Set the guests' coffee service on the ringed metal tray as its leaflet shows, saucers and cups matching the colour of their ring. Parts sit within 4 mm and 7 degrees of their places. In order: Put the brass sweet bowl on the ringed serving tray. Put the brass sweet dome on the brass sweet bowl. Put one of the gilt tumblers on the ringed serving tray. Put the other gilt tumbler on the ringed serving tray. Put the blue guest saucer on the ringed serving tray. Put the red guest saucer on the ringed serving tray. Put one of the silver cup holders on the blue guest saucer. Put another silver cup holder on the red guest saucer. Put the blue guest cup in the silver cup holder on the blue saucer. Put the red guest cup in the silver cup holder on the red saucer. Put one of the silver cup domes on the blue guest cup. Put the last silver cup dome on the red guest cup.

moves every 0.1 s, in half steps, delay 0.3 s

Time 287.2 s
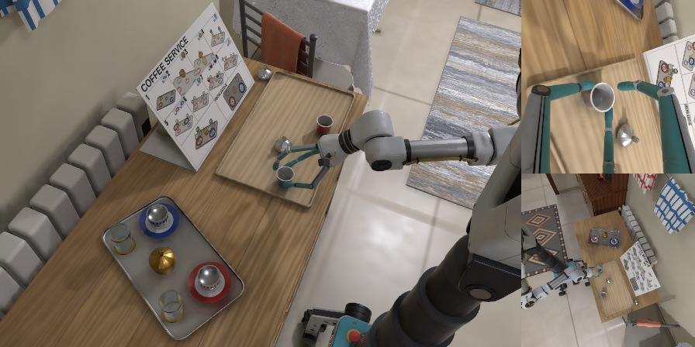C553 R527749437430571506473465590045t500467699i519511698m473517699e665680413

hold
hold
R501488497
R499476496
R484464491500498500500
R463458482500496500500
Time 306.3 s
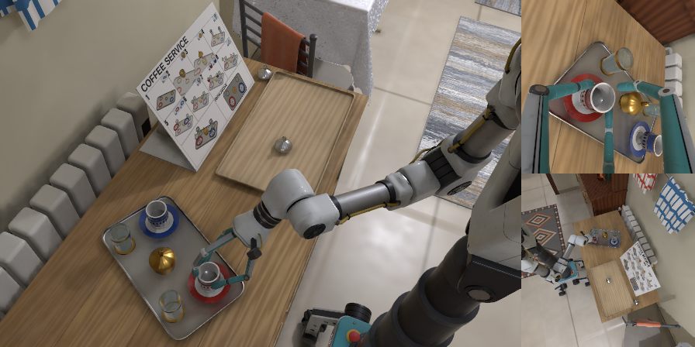C553 R480743358438573470429466562050t500465699i522513697m471519699e613695401

Rt500500501i503502501
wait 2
R507492502
R515484505
R526468511
R536458520500502500500t500503500i498499500m502498500
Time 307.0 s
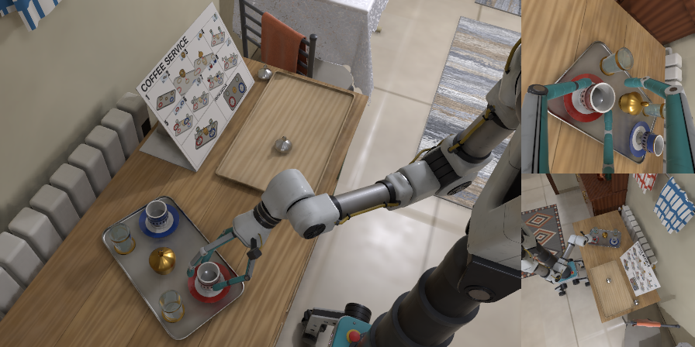C553 R480743358438573470429466562065t500460700i534519699m467520699e613695401

R547458544500508500500t500509500i493496500m507495500
R557466568500516500500t500513500i490494500m510494500
R564476593500524500500t500513500i490494500m510494500e584490529
R570484608501530502500t500506500i490494500m510494500e594486526
R571490616501532502500t500506500i496498500m504498500
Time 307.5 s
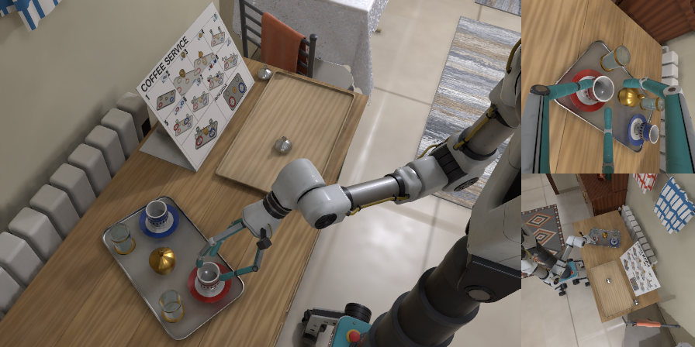C553 R486737363438573471431466564055t500466700i530517699m471517699e618694404

R573494620501534502500i496498500m504498500
R571496621501534502500t500506499i496498499m504498499
R571500621503534501500t500501500i498499500m502499500
R571502621503534501500
R569502621503534501500t500499500
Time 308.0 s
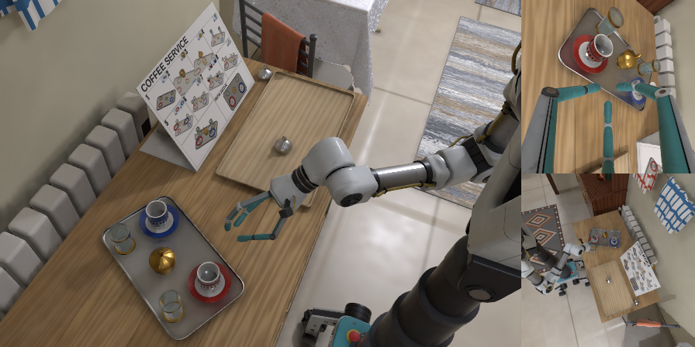C553 R500735388432572485446466577029t500480700i518511699m482510699e639691409

R571504621500536500500e577474498
R569504621500536500500
R569506621500536500500
R567506622503534501500
R566508620503534501500
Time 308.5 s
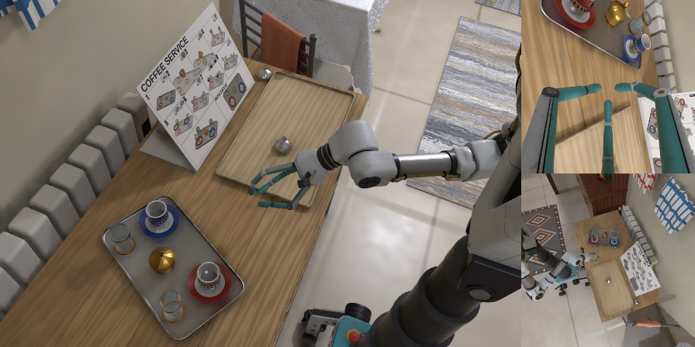C553 R513735413431572501466466588027t500480699i518510699m483510699e654687409

R566508620503534501500e546480486
R566510620503536501500e538482487
R564512621503536501500e532486488
R561514618502534499500e523490487
R556514611502532499500e515494488
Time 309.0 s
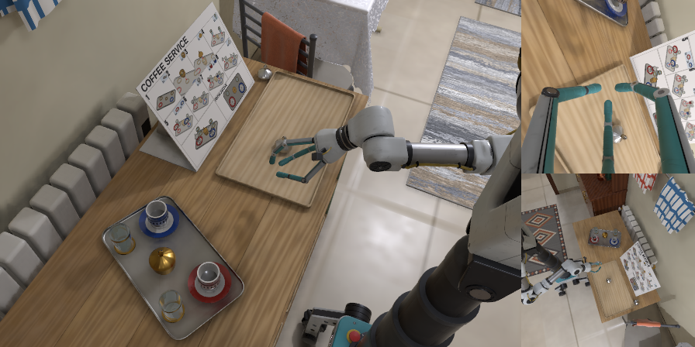C553 R524737435432571515484466592027t500480699i518510699m483510699e662683407

R549512597500528500500e509498490
R540514581502522499500e503500492
R527512558503516501500e500502494
R518512540502512499500
R509508522
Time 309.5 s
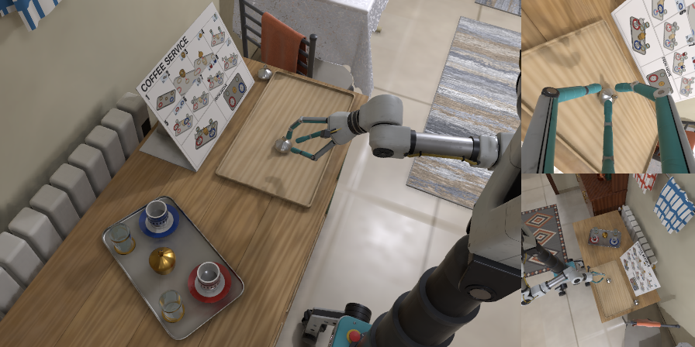C553 R536740460436571530505465594027t500480699i518510699m483510699e667681405

R504504511500504500500
hold
R500498500
hold
hold
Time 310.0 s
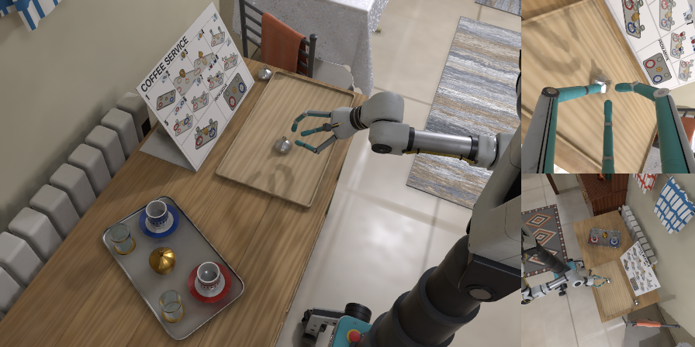C553 R539742466438571533510465593027t500480699i518510699m483510699e666682404

hold
hold
R497496497
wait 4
R489510504
R478522511
R469532514
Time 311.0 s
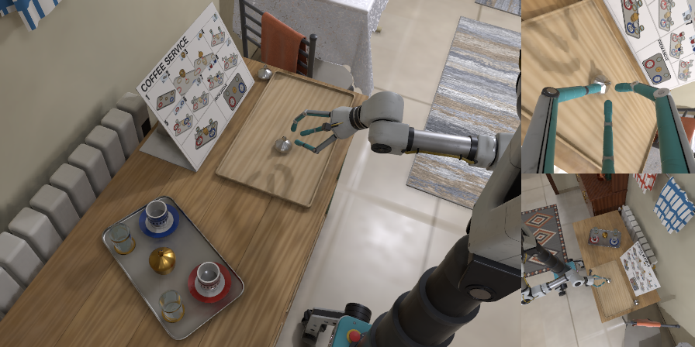C553 R538742465438571534510465593027t500480699i518510699m483510699e666682404

R468536517
R469532514
R473528513
R478522511
R484518508
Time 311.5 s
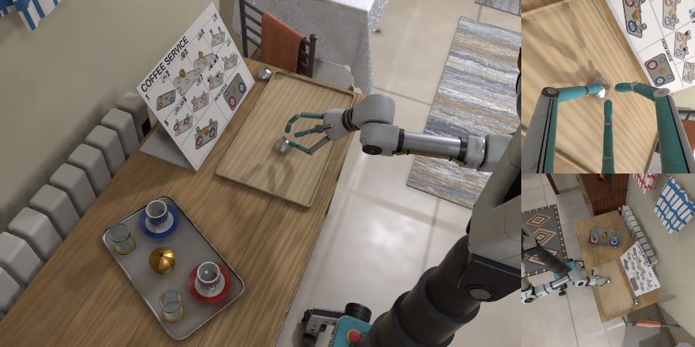C553 R533747468438571534510465593027t500480699i518510699m483510699e660685406

R487512505
R492510501
R494504500
hold
hold
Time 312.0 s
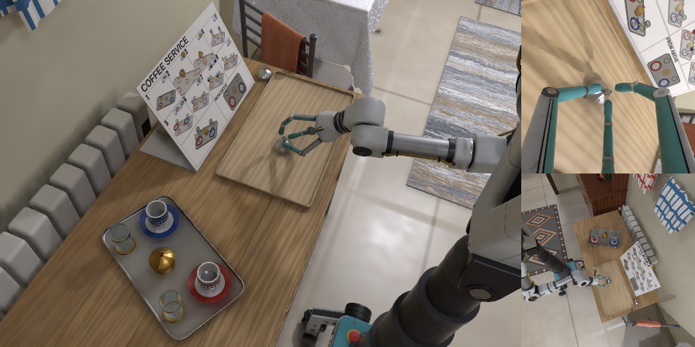C553 R530751470438571534510465593027t500480699i518510699m483510699e656686406

Rt500502500i498499500m502499500
Rt500505500i496498500m504498500
hold
Rt500505500i496497500m504498500
Rt500505500i496497500m504497500
Rt500505500i496497500m504497500
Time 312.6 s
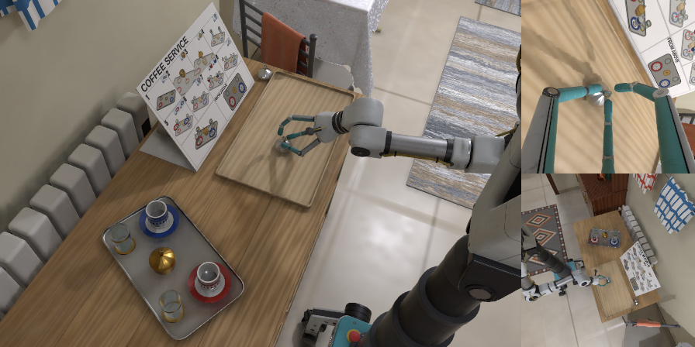C553 R530752470438571534510465593024t500482699i516509699m484509699e655687406

Rt500505500i496498500m504497500
Rt500501499i498499499m502499499
Rt500505498i493496497m507496497
Rt500509496i488493495m512493495
Rt500510497m512492495
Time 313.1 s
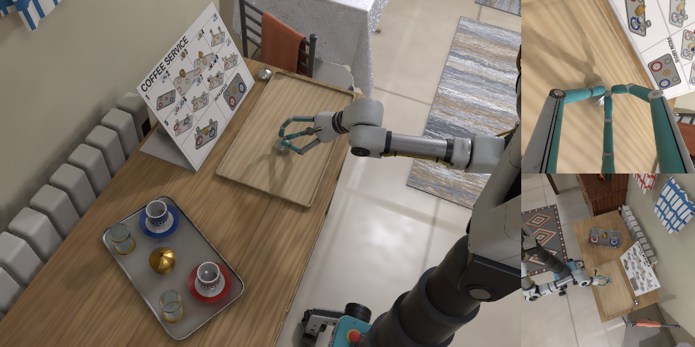C553 R530751470438571534510465593012t500488700i511506700m489507700e655687406

hold
hold
R501488497
R499478496
R489466487502498499500
R472458477500494500500
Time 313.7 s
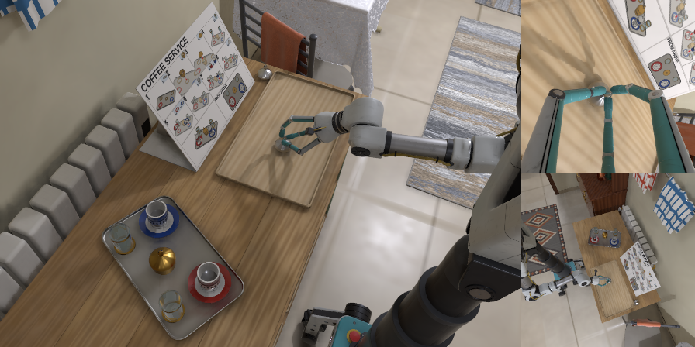C553 R530752470438571534510465593010t500489699i510506699m490506699e655687406

R449454458501488502500
R430456441500484500500e470504527
R413458426500480500500e457508528
R402460418500476500500e445512530
R396462414500474500500e436514527
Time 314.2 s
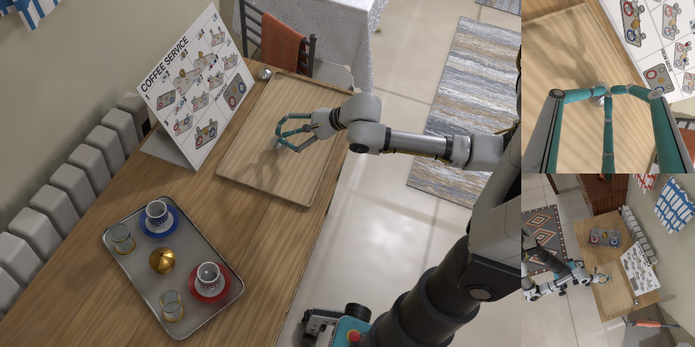C553 R524745465436571531506465593010t500489699i510506699m490506699e654687408

R393464413500474500500e428514526
R392466411500474500500e424512525
R392468409500474500500e419512523
R392470409500474500500e414510521
R392470409500474500500e410508518
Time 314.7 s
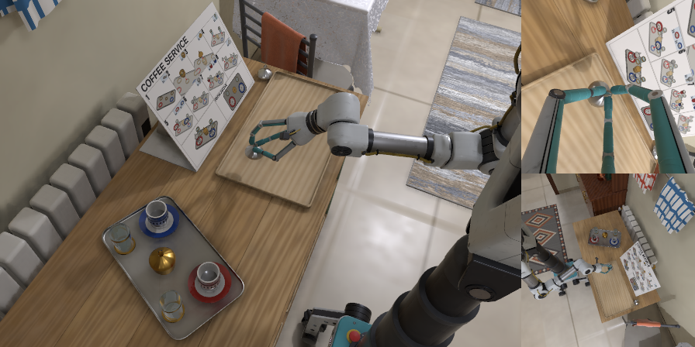C553 R504738448432571521491464593010t500489699i510506699m490506699e641690412

R392472409498474501500
R392472409500474500500
R390474410500474500500
R390474410501472502500
R390476410500472500500
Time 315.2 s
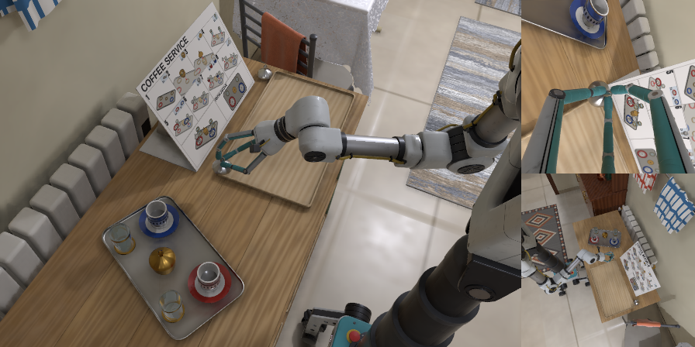C553 R482733430430571509475465590010t500489699i510506699m490506699e623692414

R392478409498472501500
R395480412498474501500e397482501
R402484418500476500500e403480499
R414488428501480502500e415480497
R429494440500484500500
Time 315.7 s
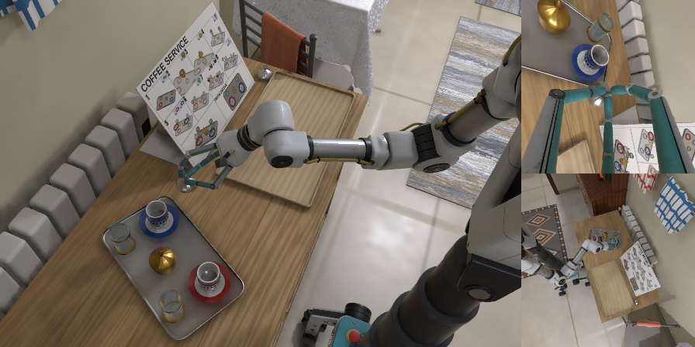C553 R461729412430571496460465584010t500489699i510506699m490506699e602691413

R452504459500488500500
R473512474
R489512487
hold
hold
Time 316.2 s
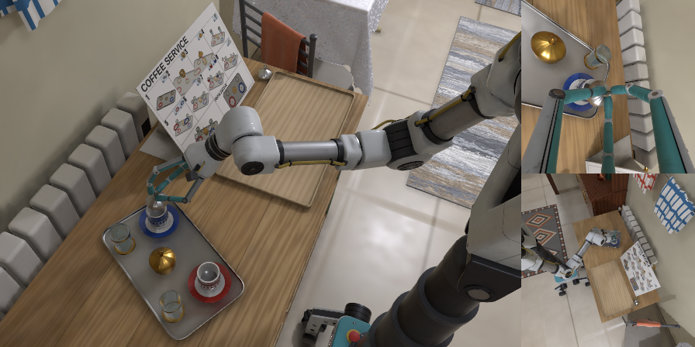C553 R448729402431571489451465580010t500489699i510506699m490506699e590688412

hold
R501498497m511491495
hold
hold
hold
R503498497
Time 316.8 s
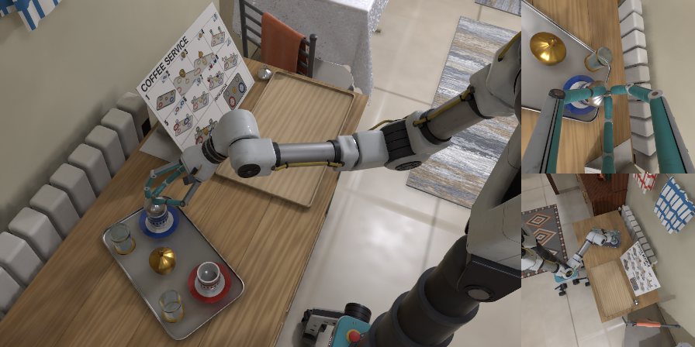C553 R447730401431571488450465579010t500489699i510506699m490506699e588687412

hold
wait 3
R499502496503500497500
R498508494503500492500
R498512494503500490500
R499516496503500492500
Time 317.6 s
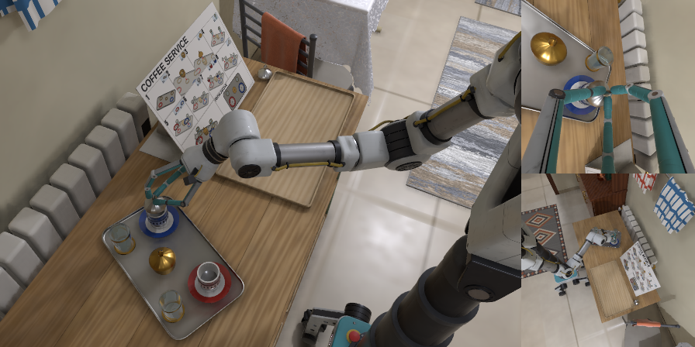C553 R447730401431571488451465579010t500489699i510506699m489506699e588688411

R501516497
R501514497
R501510497
R501508497t500507498i493495497m509494496
Rt500502499i497498499m503498499
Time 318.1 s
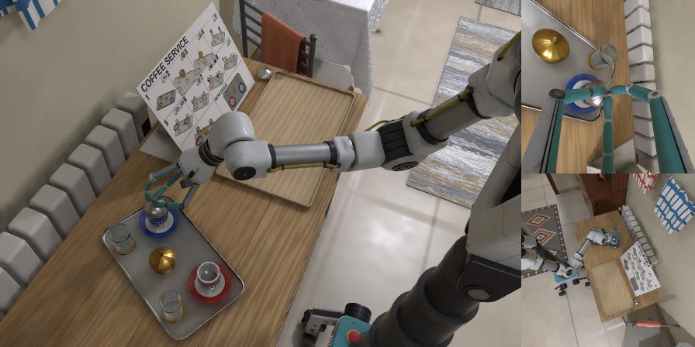C553 R447733400434574490449466579010t500489699i510506699m489506699e586687411

Rt500499500i501500500m499500500
Rt500499500i501501500m499501500
Rt500498500i502501500m498501500
Rt500498500i502501500m498501500
Rt500494500i504503500m495502500
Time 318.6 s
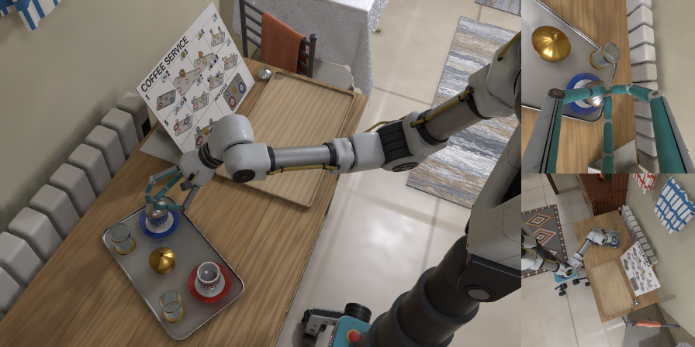C553 R447735400434574490449465579014t500487699i511507699m488507699e586687410

Ri504503500m496502500
hold
Ri502501500
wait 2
R508490499
R515480500
R530466505
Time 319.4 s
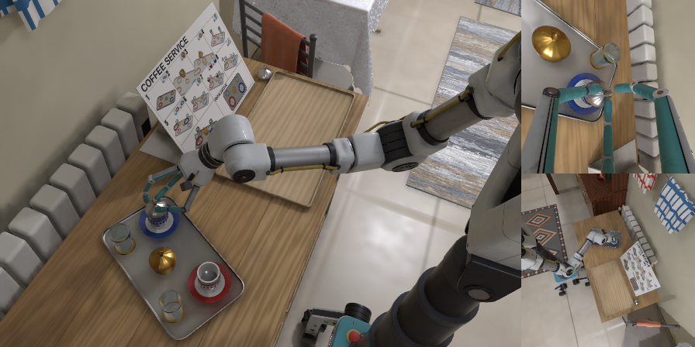C553 R447735400434574490449465579025t500481699i516510699m483509700e586687410

R542456514500502500500t500498500i501500500m499501500
R553460542500508500500
R560470571500514500500t500499500
R565484601500520500500
R569492615499522503500e571502543
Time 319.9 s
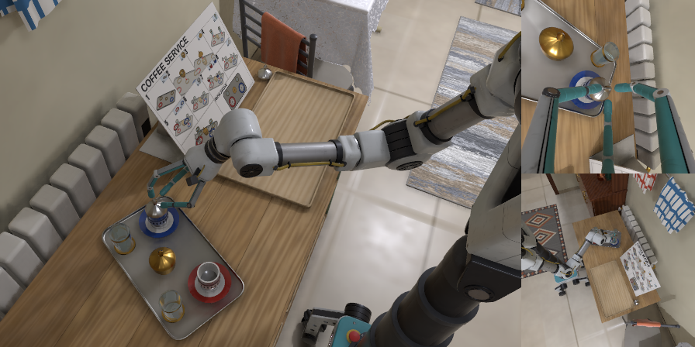C553 R452730403434574490450465579027t500480699i517510699m483510700e591688413

R572498624499524503500e573498544
R572502629501524502500e572496543
R572504629501526502500e568496538
R572506629501526502500
R572508629501526502500
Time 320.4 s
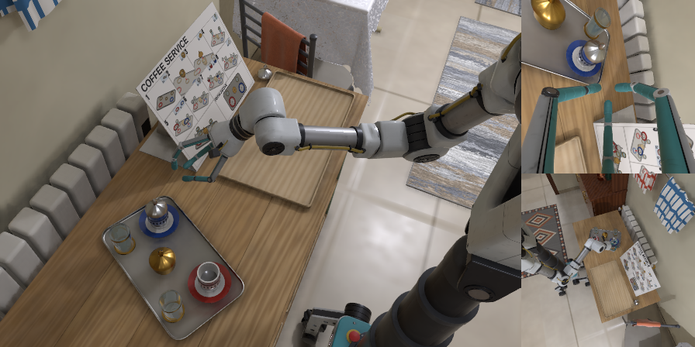C553 R465728425432574499462466586028t500480699i517510699m482510700e604688420

R570508629501526502500
R570510629501526502500
R570510629501526502500
R570510629501526502500
R570512629500526500500e545484527
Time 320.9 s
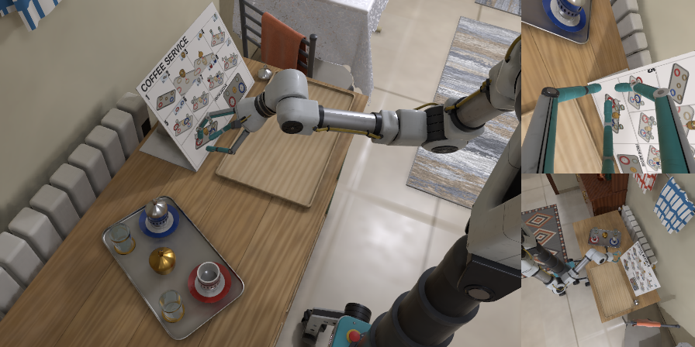C553 R478730452432573511477465591028t500480699i517510699m482510700e616687426

R569512628501526502500e539482528
R570512629503526501500
R567512628501526502500
R570512629501526502500
R568514630501526502500
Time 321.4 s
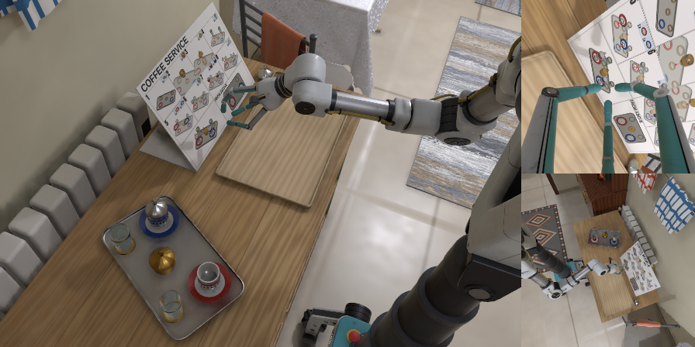C553 R491733478434572522493465594028t500480699i517510699m482510700e625685431

R568514630503526501500
R568514630503526501500
R567516628502526499500e503484529
R565516629500526500500
R565516629501526502500
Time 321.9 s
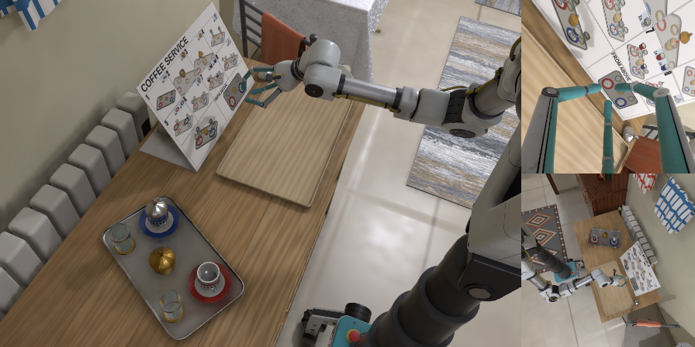C553 R503735502438571532508465593028t500480699i517510699m482510700e628683434

R562516626501526502500
R558518617503524501500
R550516601503520501500
R540514585503516501500
R529512564502512499500
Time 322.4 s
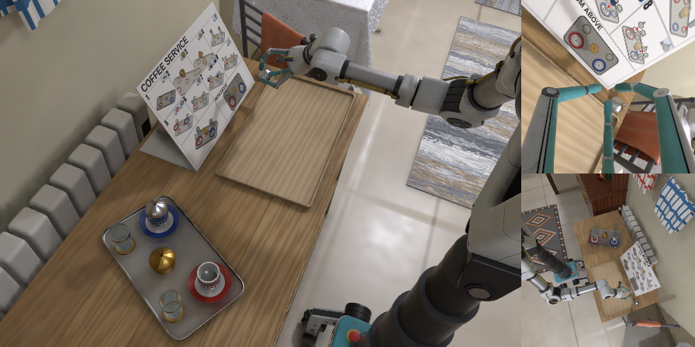C553 R517740531444571543525465590028t500480699i517510699m482510700e627679439

R519510544502510499500
R511506523
hold
hold
R501498497500500500500
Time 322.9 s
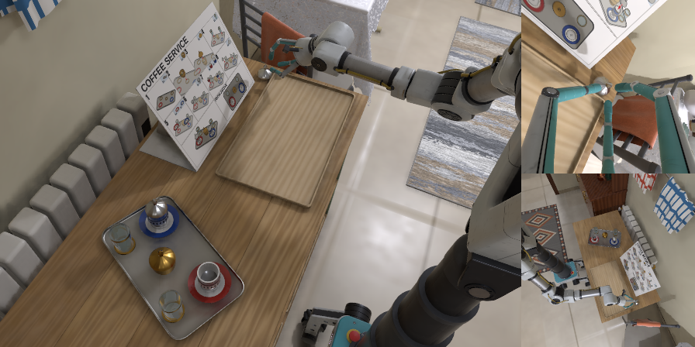C553 R522743544448571548533465588028t500480699i517510699m482510700e623678442

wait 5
R500494496
hold
hold
hold
R491508506
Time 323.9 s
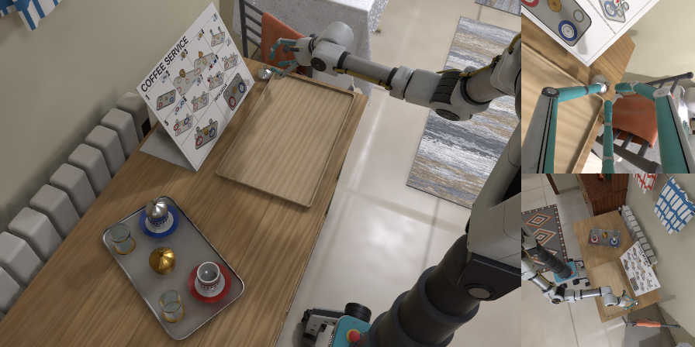C553 R523743544448571548533464587028t500480699i517510699m482510700e622678442

R482518515
R474528521
R473534524
R476532520
R481526518
R484518515
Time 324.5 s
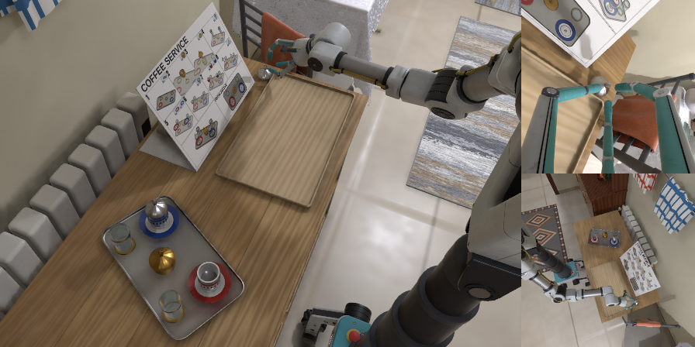C553 R520746547448571548533465587028t500480699i517510699m482510700e616677444

R487514511
R491510506
R494506502
R497502499
hold
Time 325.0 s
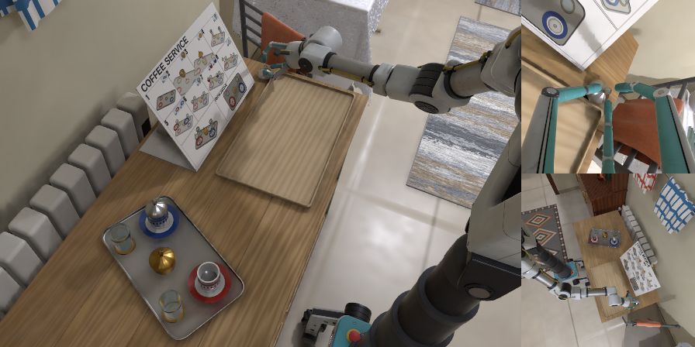C553 R516752551448571548533465587028t500480699i517510699m482510700e608675445

hold
Rt500502500i498499500m503499500
Rt500505500i496498500m504497500
Rm504497500
Rt500505500i496498500m504497500
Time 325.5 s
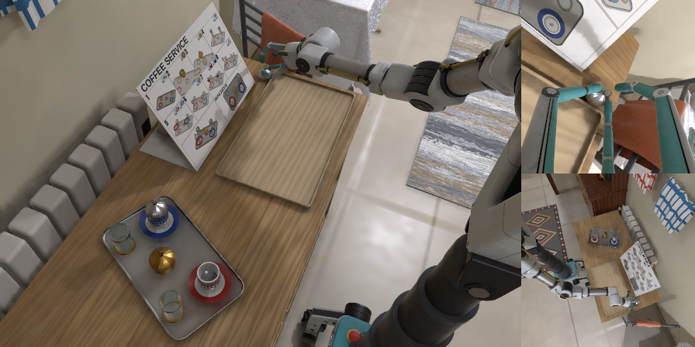C553 R515753551448571548533465587027t500480699i517510699m483510700e607675445

Rt500505500i496498500m505498500
Rt500505500i496498500m505498500
Rt500505500i496497500m505498500
Rt500502499i497498499m503498499
Rt500506497i492495496m508494496
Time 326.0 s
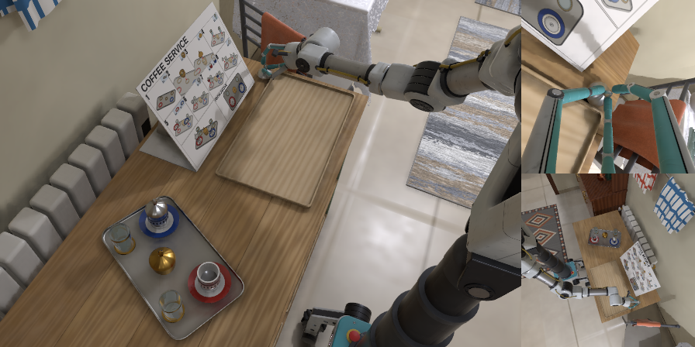C553 R515753551448571548533465587013t500487700i512507700m489507700e607675445

R501496497t500509496i487492494m513491494
Ri488493495m512492495
hold
Ri489494496
hold
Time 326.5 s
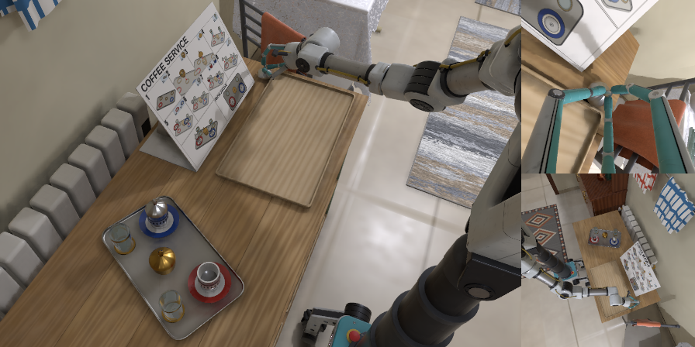C553 R515753551448571548533465587010t500489699i510506699m490506699e606674445

hold
R500486496
R502474493
R502458484500498500500e531496507
R502444467500496500500
R504438438500490500500
R503440409500486500500
R504446383500480500500
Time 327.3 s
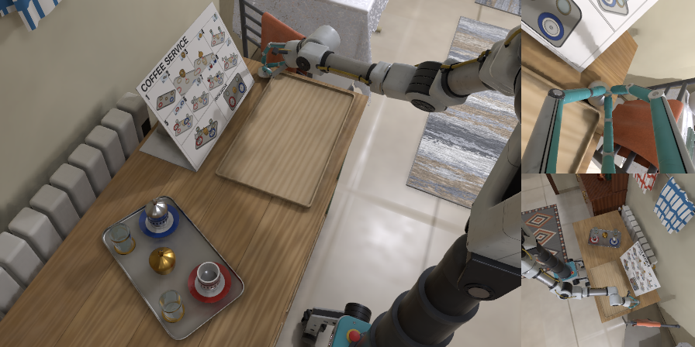C553 R515749550448571548533464587010t500489699i510506699m490506699e611675446

R501450366501478502500
R500458356498476501500
R498462351498474501500
R495466350500474500500e575504473
R492472348500472500500
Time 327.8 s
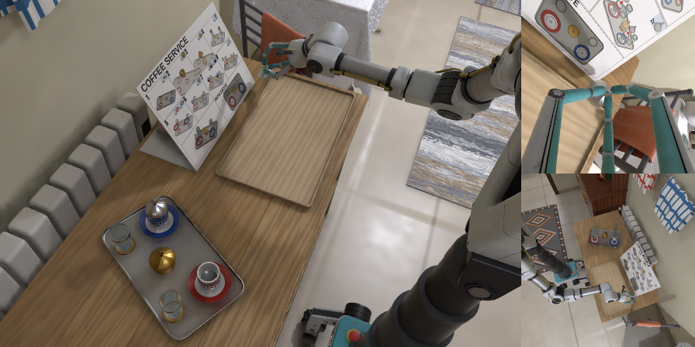C553 R516739532444571543524464590010t500489699i510506699m490506699e628679440

R490474349500472500500
R490476349498472501500m511491495
R489478350498474501500
R487480351500474500500
R485482351501474502500
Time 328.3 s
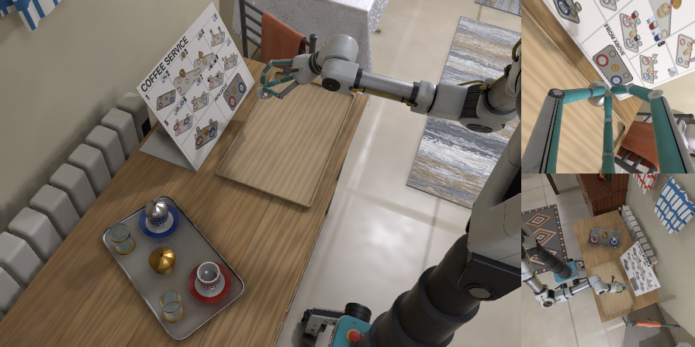C553 R514734502437571532508464593010t500489699i510506699m490506699e641680434

R482482350501472502500e529502480
R482484350498472501500
R480484351498472501500
R478486350498472501500
R476486351500472500500
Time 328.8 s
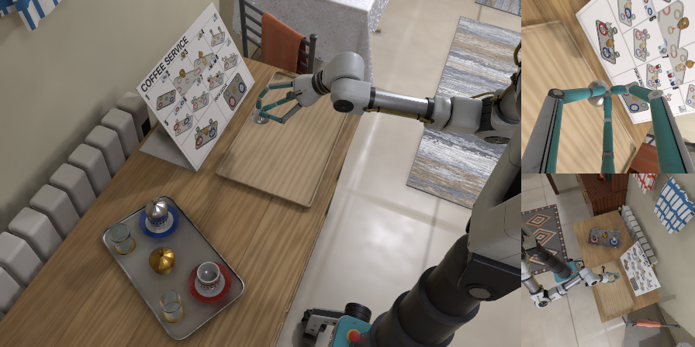C553 R511730473432571521491464593010t500488699i510506699m490505699e647682428

R474486351500472500500
R472488352500472500500
R470488353500472500500e483512485
R468490352500472500500
R466490352500472500500
